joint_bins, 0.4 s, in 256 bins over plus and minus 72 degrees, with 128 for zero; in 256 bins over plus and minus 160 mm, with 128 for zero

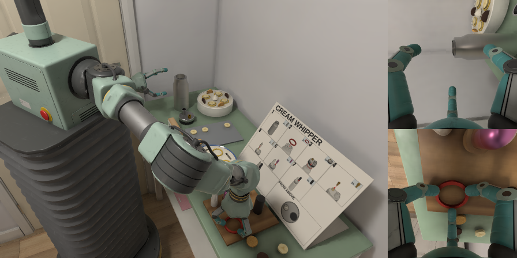R joints 84 116 -126 104 -114 58 -146, 102 -622 20, 0 0 -100, 52 -85 0, 51, tips 0 -34 136, 29 16 136, -30 16 137. L joints 18 16 -50 123 -7 -58 87, 509 -33 202, 89 -45 -10, -30 -41 -86, 119, tips 0 68 147, 59 -34 147, -59 -34 147. Torso joints 470. Base. Camera -393 -762 813, 67 40 -62, 52 -85 1

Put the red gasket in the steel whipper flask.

127 129 130 130 127 129 128 64 128 131 126 125 126 126 131 126 126 128 128 128 128 128 128 128 215 128 128 128 128 128 128 128 128 128 128 128 128 128
